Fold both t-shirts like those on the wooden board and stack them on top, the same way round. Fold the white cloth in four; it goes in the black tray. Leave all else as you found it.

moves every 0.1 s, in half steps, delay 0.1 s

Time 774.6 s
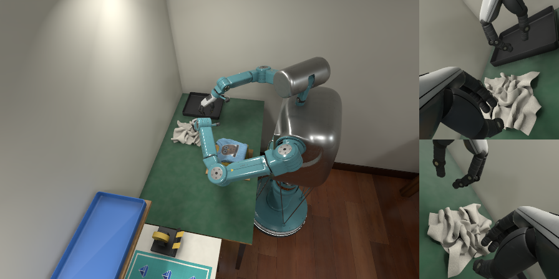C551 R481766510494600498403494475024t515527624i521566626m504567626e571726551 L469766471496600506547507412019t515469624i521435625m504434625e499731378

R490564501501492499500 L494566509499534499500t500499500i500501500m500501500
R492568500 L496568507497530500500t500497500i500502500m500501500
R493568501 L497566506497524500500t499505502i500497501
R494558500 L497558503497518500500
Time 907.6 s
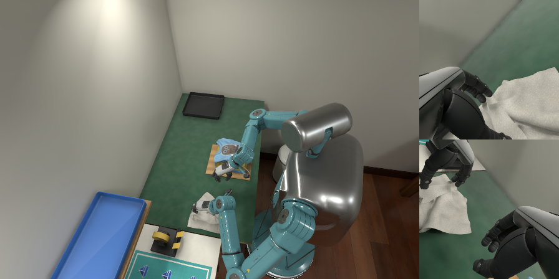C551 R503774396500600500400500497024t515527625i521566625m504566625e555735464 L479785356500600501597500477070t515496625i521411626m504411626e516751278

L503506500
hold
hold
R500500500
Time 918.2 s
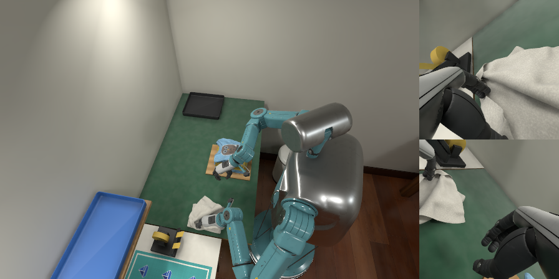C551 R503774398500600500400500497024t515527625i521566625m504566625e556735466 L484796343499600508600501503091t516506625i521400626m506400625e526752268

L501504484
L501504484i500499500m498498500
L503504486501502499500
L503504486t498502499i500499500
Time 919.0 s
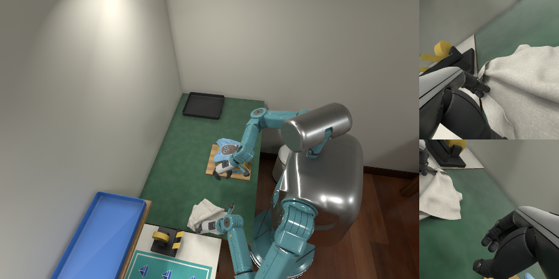C551 R503774398500600500400500497024t515527625i521566625m504566625e556735466 L485797338500599511600500502096t516509624i521398625m504397625e528746262

L501504484
L503504483i500499500
L503506483499502499500t498500499m499499500
L501506484t498501499i500498499
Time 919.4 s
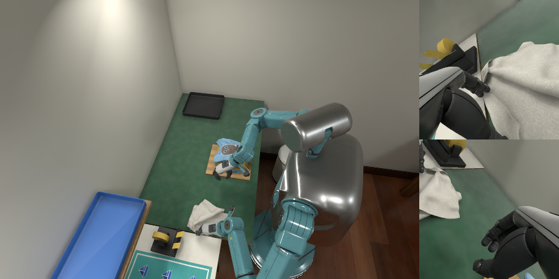C551 R503774398500600500400500497024t515527625i521566625m504566625e556735466 L485797335500599511600500502096t516511623i521397625m504395626e528744259

L501504484
L501504487t497500500i500499500
Lm500501500
Lt498499500
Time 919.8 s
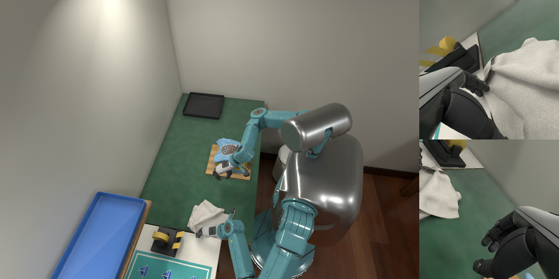C551 R503774398500600500400500497024t515527625i521566625m504566625e556735466 L485797333500599511600500501096t514512623i521396624m504394625e529741257

Lt498498500m500502500
Lt500498500
hold
L501504499500500500500t501499500m500503501
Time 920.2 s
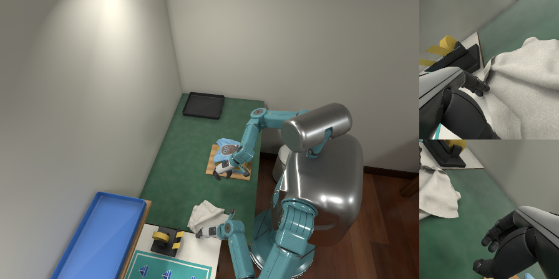C551 R503774398500600500400500497024t515527625i521566625m504566625e556735466 L485797332500599510600500501096t513511623i521396625m504394625e529741257

Lt501499500
L501502504496500499500t502499500
L500502511494498497500t502498500
L500502517493500499500t502497500m500503500
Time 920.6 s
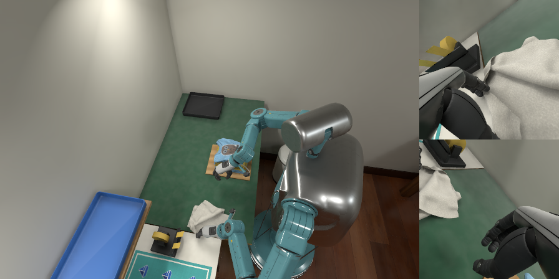C551 R503774398500600500400500497024t515527625i521566625m504566625e556735466 L485797333499600509600500501096t514510623i521396625m504395625e529742257

L500502517493500499500t501496501
L502502516493500499500
L500502514493500499500
L499502516493500499500t501498500
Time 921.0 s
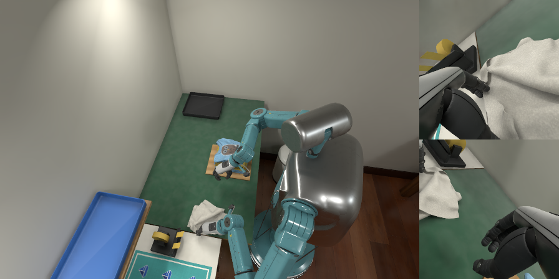C551 R503774398500600500400500497024t515527625i521566625m504566625e556735466 L485797336500600504600500502095t514507623i521396625m504397625e527746262

L497502517494500500500
L499502516t502499500
L499502516m501500501
L500502514m501499501
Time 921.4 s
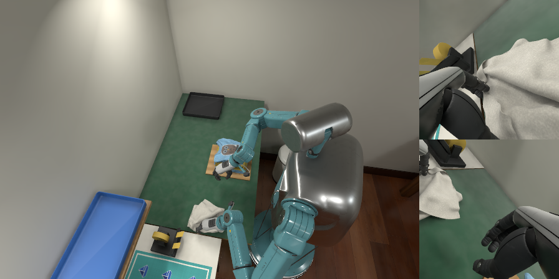C551 R503774398500600500400500497024t515527625i521566625m504566625e556735466 L485797339500600500600500502094t514506623i521396625m504397625e526750267

L500502514500500500500t503499500
hold
Lm501499500
hold
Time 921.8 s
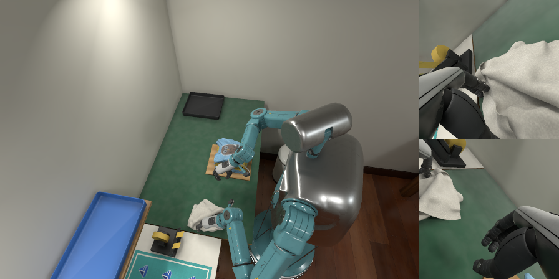C551 R503774398500600500400500497024t515527625i521566625m504566625e556735466 L485797341500600500600500502095t516505623i521396625m504396626e526752269

hold
hold
Lt502500501m500499499
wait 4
Lm500501500
Li500501500
hold
hold
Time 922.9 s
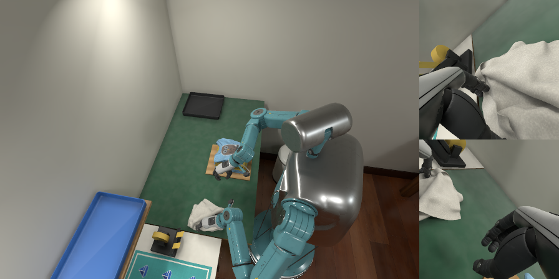C551 R503774398500600500400500497024t515527625i521566625m504566625e556735466 L485797341500600500600500502094t516505624i521396625m504396625e526752269

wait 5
Li500501500
Li500503500
Li500504501
Li500506502
Li500508502
Li500508502
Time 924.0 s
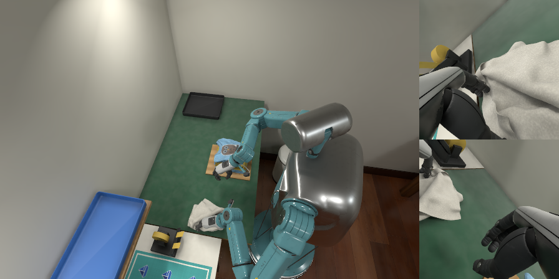C551 R503774398500600500400500497024t515527625i521566625m504566625e556735466 L485797341500600500600500502093t516505624i521399625m504396625e525752269

L501504501
L501504501
Li500505501
Li500506501
hold
Li500506501
Lt501500500i500506501
Li500506501
Li500506501
Li500507501
hold
Lt501499500i501507501
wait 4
L503484500
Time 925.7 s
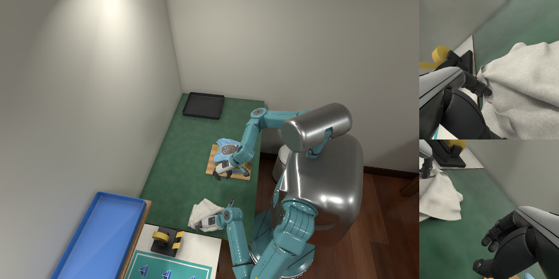C551 R503774398500600500400500497024t515527625i521566625m504566625e556735466 L484797341499600500600501502089t517505624i521406627m504396625e526752269

L503464500499502499500t499497501i500509502m500503500
L500450500499512499500t499500501i500500501
L499448499500524500500t499498501i500494499m500503500
L500450497500532500500t499497501i500488498
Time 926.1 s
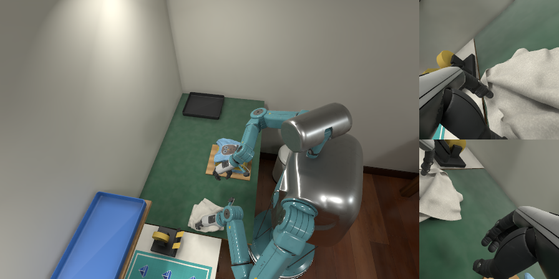C551 R503774398500600500400500497024t515527625i521566625m504566625e556735466 L485791341500600500600500499084t516504624i521412628m504398625e524750269

L500454497500534500500t499492501i500493499m500502501
L500458497501534499500t499499499i500496498m500503500
L500462494501534499500t500498499i500504499m500508500
L500468494500534500500t500498499i500506499m500511500
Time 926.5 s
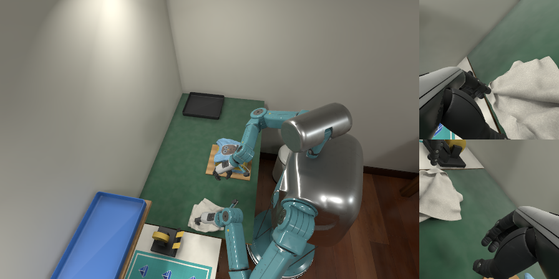C551 R503774398500600500400500497024t515527625i521566625m504566625e556735466 L485781340500600500597500475083t515499625i521402627m504400625e521741262

L501472493500534500500t500495500m500507500
L500480492500532500500t500494500i500507499m500505500
L500488492500528500500t500494500i500504499m500505500
L500494494501522499500t500495500i500504500m500505500
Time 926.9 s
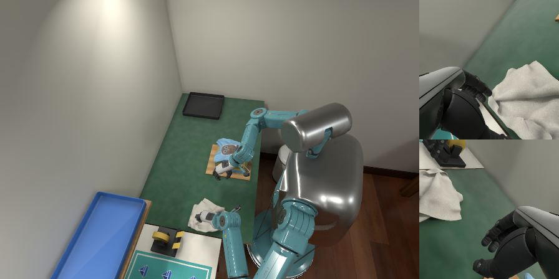C551 R503774398500600500400500497024t515527625i521566625m504566625e556735466 L485775339500600500588500452071t515496624i521409626m504410625e521730255

L501498496501516499500t500499500i500501500m500501500
L500500497t500494500i500504500m500502500
Lt500499500i500502500
L500500500500500500500t500496500i500502500
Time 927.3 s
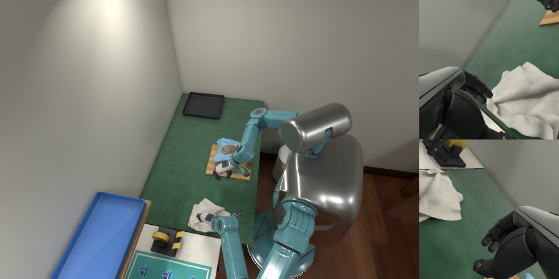C551 R503774398500600500400500497024t515527625i521566625m504566625e556735466 L485774338500600500581500442063t515491624i521414625m504414625e521724252

Lt500501500
hold
B500501504
B501502517
L499500499 B501504535
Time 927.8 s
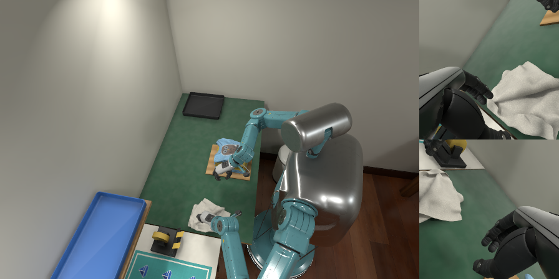C551 R502774397500600500400500496024t515527625i521566625m504566625e556735465 L485774337500600500582500443059t515490624i521415625m504415625e522724251

B501506550
B502507560
B502507563
B502507560
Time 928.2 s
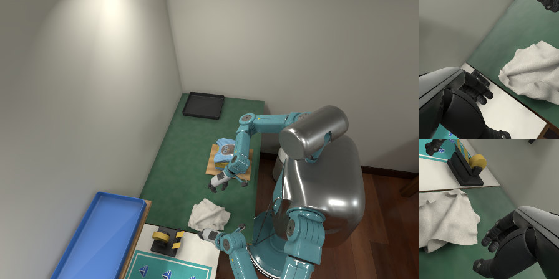C551 R496774378500600500402500480024t515527625i521566625m504566625e540735456 L489774316500600500590500456060t515490624i521415625m504415625e536724239

B502506552
B501504539
B500502521
hold
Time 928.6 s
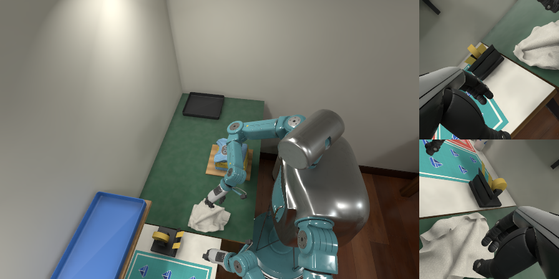C551 R493774361500600500406500467024t515527625i521566625m504566625e524735443 L495774298500600500595500470060t515490624i521416625m504415625e555724228

hold
hold
hold
hold
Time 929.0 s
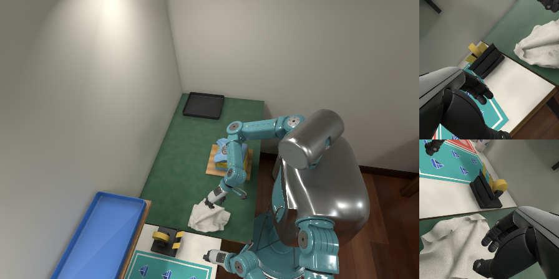C551 R493774361500600500406500467024t515527625i521566625m504566625e523735442 L495774299500600500595500470060t515490624i521416625m504415625e556724228

R487502493500506500500t500499500i500501500m500501500 L499494499500502500500t500499500i500501500m500502500
R472504486500512500500t500498500i500502500m500502500 L496488496500504500500t500497500i500503500m500503500
R456508476500518500500t500497500i500503500m500503500 L493484490500506500500i500502500m500501500
R446510472500522500500 L491480489500506500500t500492500i500505500m500502500
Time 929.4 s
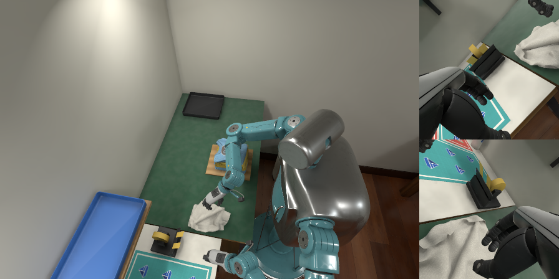C551 R489775359500600500404500472026t515526625i521568625m504568625e522735440 L494773298500600500595500468056t515489624i521417625m504417625e556723228

R442510471500526500500t500496500i500504500m500504500 L491478489500508500500t500497500m500504500
R440510469501526501500t500498500i500502500m500502500 L493478490500508500500t500496500m500503500
R440508469500526503500t500496500i500504500m500504500 L491476489500508500500t500499500i500502500
R440508469499524501500t500498500i500502500m500502500 L491476489500508500500t500501500i500501500m500502500
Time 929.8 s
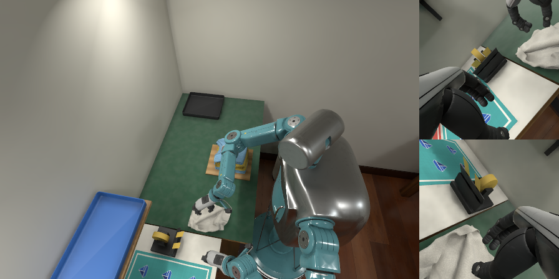C551 R477777352501600501401501490033t515523625i521571625m504571625e520736428 L493768296500600500593500463048t515484624i521421625m504420625e557718226

R446508472499522501500t500496500i500504500m500504500e490486442 L493478490500508500500t500496500i500504500
R452508475500520503500t500498500i500502500m500502500e487476448 L494480492500506500500t500499500i500502500m500502500
R462506479500516503500t500496500i500503500m500503500e488476458 L496484493501504501500i500501500
R473504485499512501500e493482468 L497490494500504500500t500494499i500504499m500503499
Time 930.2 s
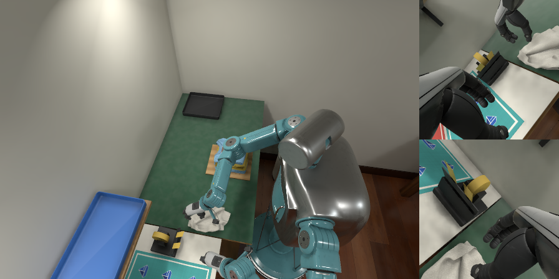C551 R466778347500600500400500506040t515520625i521575625m504575625e518733416 L491763294500600500591500458044t515482624i521424625m504422625e557713225

R486502492e497490483 Lt500499500i500502500m500502500
Lt500497500i500503500
R500500500500500500500 Lt500492499i500506499m500503500
Lt500501500i500499500m500502500
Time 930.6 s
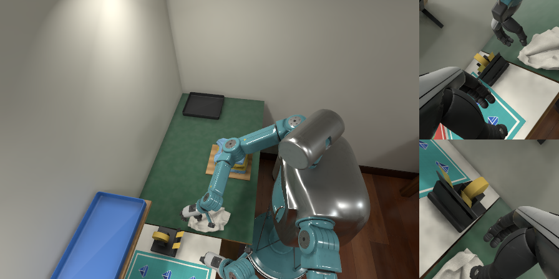C551 R464779345500600500400500510044t515517625i521576625m504576625e517730411 L491763293500600500590500457039t515479624i521427625m504424625e558711225

Lm500501500
R496504501500502500500t501501500i500499500m500499500 Li500496501
R490514501500506500500e499496493
R484524502500510500500t501503500e498496484
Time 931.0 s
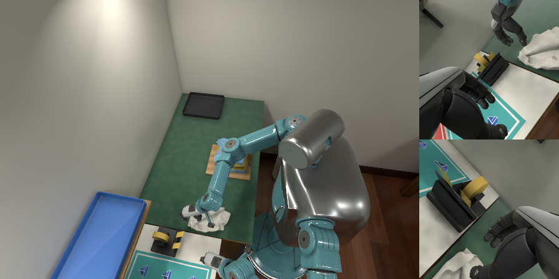C551 R463779345500600500401500511044t515517625i521576625m504576625e517730411 L491763293500600500590500457039t515480624i521426625m504426625e558711225

R479532502500512500500t500508499i500496500m500498500
R480538500500514500500t500501500i500499500m500499500
R487542501500514500500t500505499i500496499m500497499
R493540501501510501500t500499500i500499500m500498500
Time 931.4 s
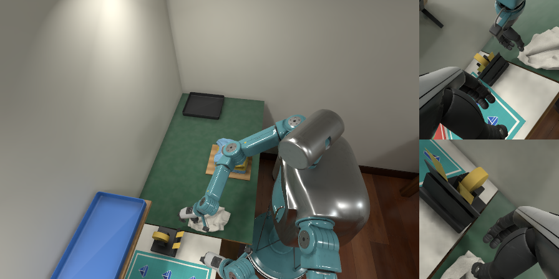C551 R459786345500600500402500520037t515522624i521574625m504575625e517731407 L491763293500600500590500457040t515481624i521425626m504426625e557711225

R496538501501506501500t500504500i500497500
R500532500t500508499i500495500m500498500
R500526500t500498500i500500501m500499500
R500516500i500502500
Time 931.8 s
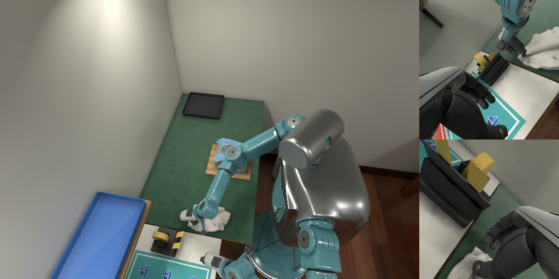C551 R459794346500600501403500524029t515527624i521569625m504572625e519734403 L491763293500600500590500457040t515481624i521425626m504426625e557711225

hold
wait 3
R501500499t500501500
Rt500505500i500498500m500499500
R504500499t500501500i500499500m500498500
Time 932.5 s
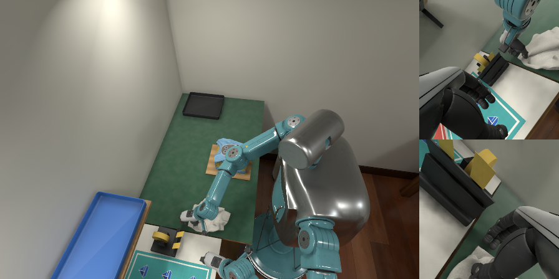C551 R459795346500600501403500524035t515522624i521572625m504572625e520735402 L491763293500600500590500457040t515481624i521425626m504426625e557711225

Rt500504500i500496500m500495500
Ri500496500
R503500500m500495500
Rt500503500i500496500m500495500
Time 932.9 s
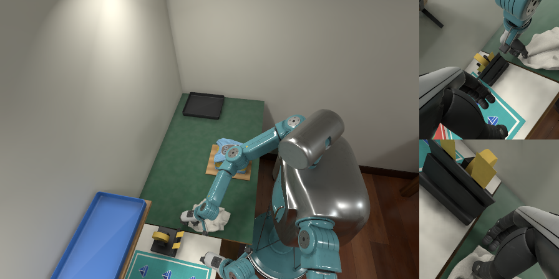C551 R459795345500600501403500524028t515526624i521569625m504568625e520735403 L491763293500600500590500457040t515481624i521425626m504426625e557711225

R503500500t500505500i500496500m500495500
Rt500503500i500496500m500495500
R503500500t500505500i500496500m500495500
Rt500503500i500496500m500495500
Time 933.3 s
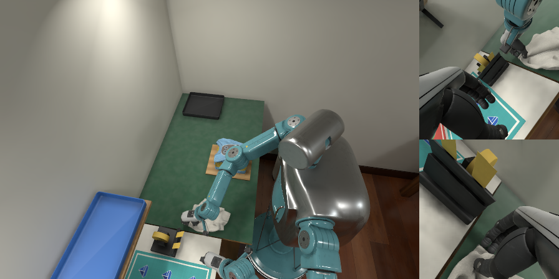C551 R460795345500600501403500524018t516530624i521564625m504562625e520735403 L491763293500600500590500457040t515481624i521425626m504426625e557711225

R503500500i500496500m500495500
R503502500t499503500i500496500m500495500
R501502499t499503500i500496500m500495500
R501500499t500504500i500496500m500495500
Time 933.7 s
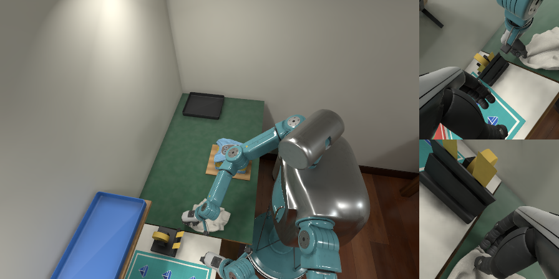C551 R460795345500600501403500523010t515532624i521559625m504556625e520735403 L491763293500600500590500457040t515481624i521425626m504426625e557711225

Rt500504500i500495500m500494500
Rt500504500i500495500m500494499
Rt500504500i500495500m500494499
Rt500505500i500495500
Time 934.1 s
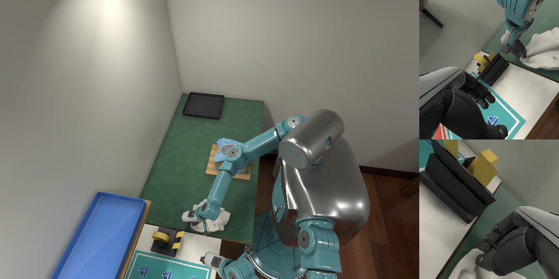C551 R461795345500600501403500524002t515536624i521554626m504551626e520735403 L491763293500600500590500457040t515481624i521425626m504426625e557711225

Rt500506500i500494499
Rt500507499i500494498
Rt501509497i499493498m501495498
Rt501516495i499490497m501493497
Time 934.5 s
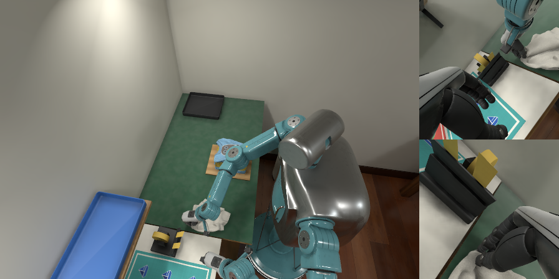C551 R461795345500600501403500524000t515536626i522551626m504550627e520735403 L491763293500600500590500457040t515481624i521425626m504426625e557711225

Rt502521493i498487495m501491496
hold
Rt502521492i499488495
hold
hold
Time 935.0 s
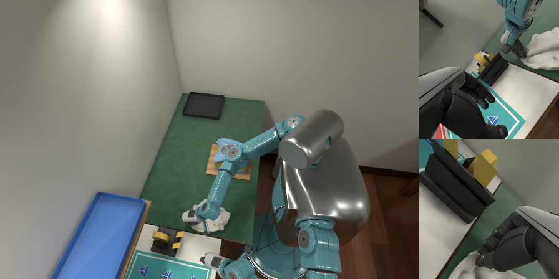C551 R461795345500600500403500524000t514536626i521550625m505549627e520735403 L491763293500600500590500457040t515481624i521425626m504426625e557711225

R501492504t502522492
R503482508
R501476510
R501476510
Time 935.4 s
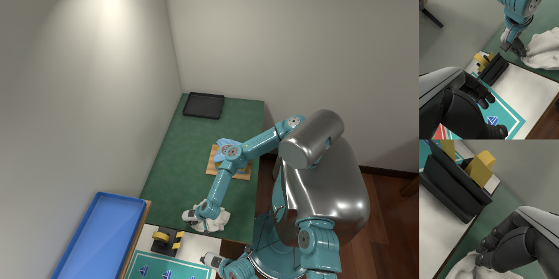C551 R461793346500600501403500524000t515536625i523549625m505549627e520735405 L491763293500600500590500457040t515481624i521425626m504426625e557711225

R500476508
R500478508e492486514
R501486504
hold
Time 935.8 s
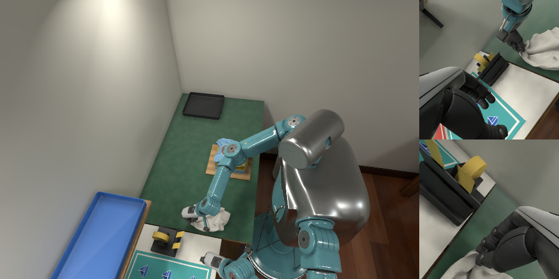C551 R461788348500600500403500524000t515537625i523549625m505549627e518733408 L491763293500600500590500457040t515481624i521425626m504426625e557711225

R500500500
hold
hold
R501494507 L499502507
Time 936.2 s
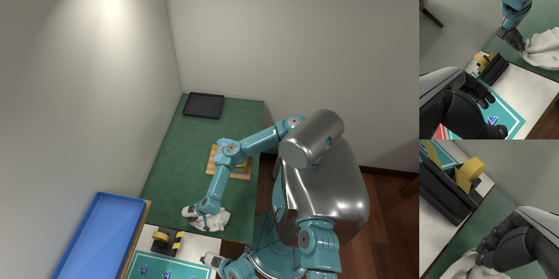C551 R461788348500600501403500524000t515537625i523549625m505549627e518733408 L491763293500600500590500457040t515481624i521425626m504426625e557711225

R504488516500498500500 L496506513500498500500t500499500i500501500
R503484525 L496512518
R504480530499496499500 L494514523500496500500i500501500
R506478531499496499500 L493514524m500501500
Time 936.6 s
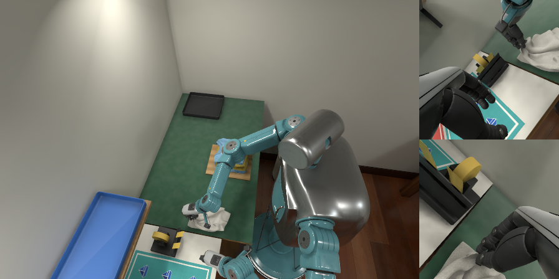C551 R462786351500600501403500523000t515537625i523549625m505549627e517732412 L491764295500600500591500458039t515480624i521426626m504426625e556716226

R506476534500496500500 L493514524501498501500i500501500m499500500
R506476534 L496516524501498501500t500496500i500503500m500501500
R506478531500498500500 L496514524500496500500t500499500i500501500m500501500
R504480530499498499500 L494512523t500497500i500503500
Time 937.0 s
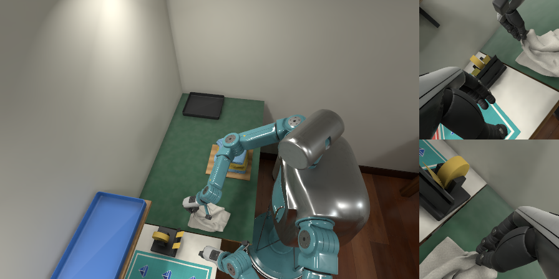C551 R463781358500600500402500520000t515537625i523549625m505549627e517731421 L489767300500600500591500460037t515479624i521428626m504426625e552725229

R504482527499496499500 L496512521500498500500t500501500i500499500
R504486521 L496510516500498500500
R503490514 L497508511
R501494507 L497504506
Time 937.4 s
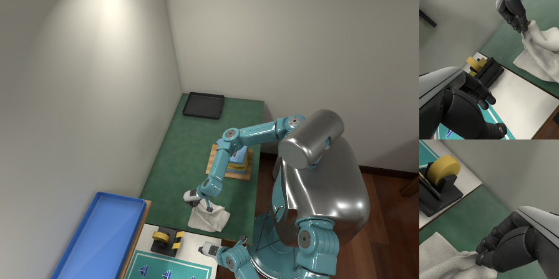C551 R464777363500600499402500518000t515537625i523549625m505549627e517730427 L488770305500600500592500461035t515478624i521428626m504427625e549731233

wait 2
R500500500
hold
R501498504 L499500507
R501492510e497490511 L494502520500498500500
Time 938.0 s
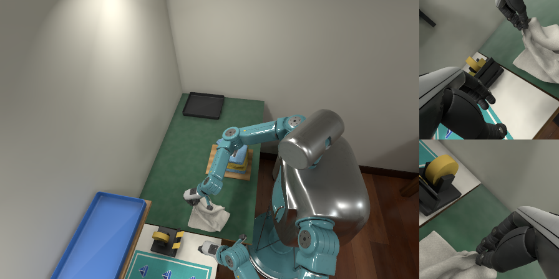C551 R464776364500600499402500518000t515537625i523549625m505549627e517730428 L488770305500600500592500462036t515479624i521428626m504427625e548732234

R503488520 L487504533
R504486527 L480506545500498500500
R506486531501500499500 L479508552i500501500m500501500
R507488535 L479508555
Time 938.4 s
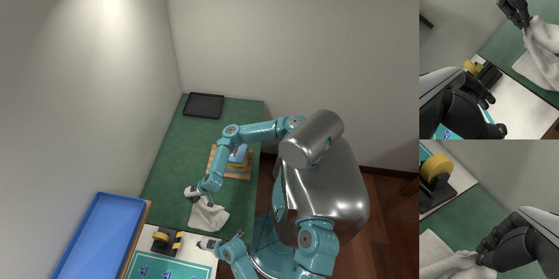C551 R465774368500600499402500518000t515537625i523549625m505549627e517729432 L486771311500600500593500463036t515479624i521428626m504427625e543738240

R507490535 L479508552500498500500
R507492538 L478508551
R507494541501500501500 L478510548500498500500t500499500
R507496541 L478510545500498503500
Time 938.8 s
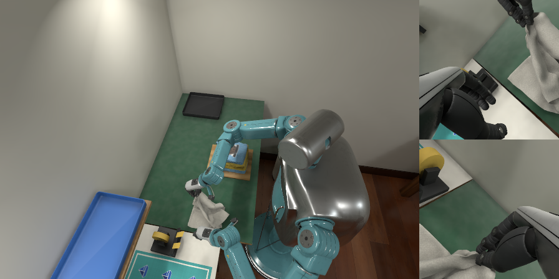C551 R466772375500600500402501518000t515537625i523549625m505549627e519728439 L481773323501600500593500464035t515479624i521428626m504428625e535745251

R509498542e513492538 L478510545500498503500i500502500
R509498542 L476510544500498500500i500501500m500501500
R509500545 L476510541500498500500t500498500i500502500
R510504547 L476512541t500499500i500499500
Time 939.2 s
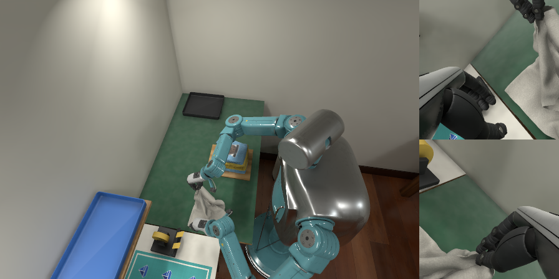C551 R468771384500600500402500518000t515537625i523549625m505549627e522727448 L476775332500600500594500465034t515478624i521430626m504428625e529749261

R510508549 L476512538501498501500i500499500
R512512551 L475512537501496501500i500499500
R510514549 L478512534500496500500
R512516548501500499500 L480514531
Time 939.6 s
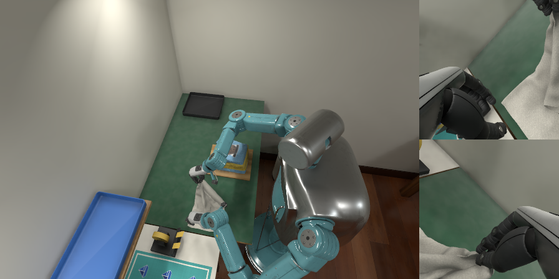C551 R470773395500600500402500518000t515537625i523549625m505549627e527727457 L471777340500600500594500467033t515477624i521429626m504429625e526751269

R510514541 L482512524500498500500i500501500m500501500
R507512532e519494527 L486508517
R503508520 L492504511
hold
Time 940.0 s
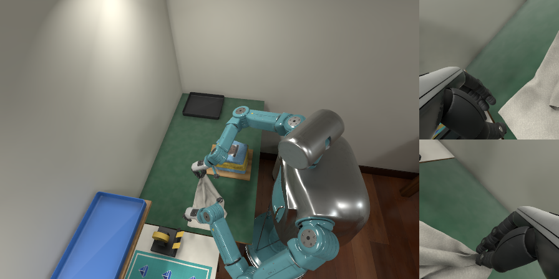C551 R472776403500600501402500518000t515537625i523549625m505549627e532727463 L467780345500600500595500468032t515477624i521430626m504430625e523752275

hold
hold
L490506501500498500500
L482512504500496500500
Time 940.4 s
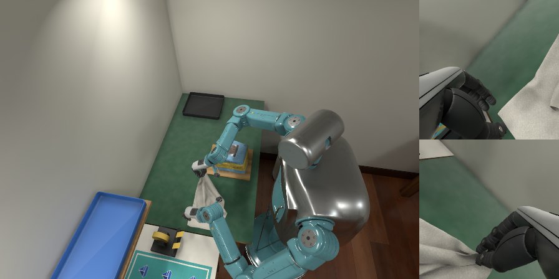C551 R472776404500600501402500518000t515537625i523549625m505549627e532727464 L466780346500600500595500468032t515477624i521430626m504430625e523752276

L476520507500494500500
L472526509500492500500
L475528509499492499500
L479530507499494499500
